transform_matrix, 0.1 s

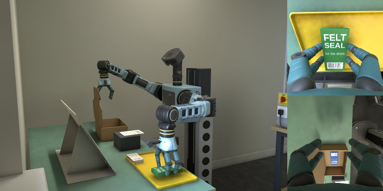R 499 -212 212, -1 0 -100, -100 0 1, 62, tips 19 -39 131, 19 39 131, -19 39 131, -19 -39 131. L 414 647 33, 0 0 -100, 8 -100 0, 51, tips 19 33 130, 19 -34 131, -19 -34 131, -19 33 131. Base. Camera 815 1548 456, -32 -94 -13, -95 32 -1
right matrix: -0.002 -1.000 -0.006 0.499 -1.000 0.002 0.003 -0.212 -0.003 0.006 -1.000 0.212; gripper: 0.062; thumb: 0.019 -0.039 0.131; index: 0.019 0.039 0.131; middle: -0.019 0.039 0.131; ring: -0.019 -0.039 0.131
left matrix: 0.997 0.077 -0.002 0.414 0.077 -0.997 -0.002 0.647 -0.002 0.002 -1.000 0.033; gripper: 0.051; thumb: 0.019 0.033 0.130; index: 0.019 -0.034 0.131; middle: -0.019 -0.034 0.131; ring: -0.019 0.033 0.131
base: 0.000 0.000 0.000

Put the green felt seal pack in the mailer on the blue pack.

right matrix: -0.002 -1.000 -0.006 0.499 -1.000 0.002 0.004 -0.212 -0.004 0.006 -1.000 0.212; index: 0.019 0.040 0.131; ring: -0.019 -0.040 0.131
left matrix: 0.997 0.077 -0.002 0.416 0.077 -0.997 -0.002 0.643 -0.002 0.002 -1.000 0.068; gripper: 0.036; thumb: 0.019 0.025 0.129; index: 0.019 -0.023 0.129; middle: -0.019 -0.021 0.129; ring: -0.019 0.020 0.128
